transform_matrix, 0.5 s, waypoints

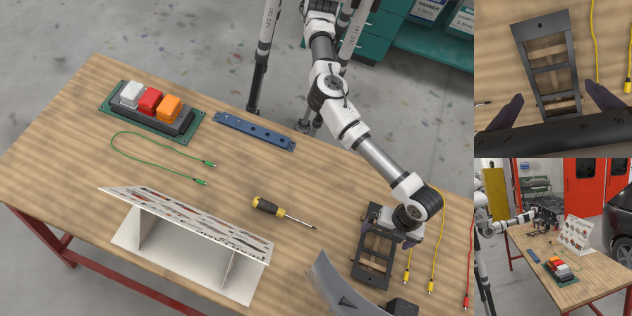R 860 297 74, 0 -1 -100, 19 98 -1, 110. Base. Camera 1334 -111 1106, -52 -4 -86, -20 98 8
matrix: -0.982 0.187 -0.001 0.860 0.187 0.982 -0.005 0.297 0.000 -0.005 -1.000 0.074; gripper: 0.110
base: 0.000 0.000 0.000

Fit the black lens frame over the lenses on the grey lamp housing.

matrix: -0.982 0.187 -0.001 0.863 0.187 0.982 -0.005 0.300 0.000 -0.005 -1.000 0.031
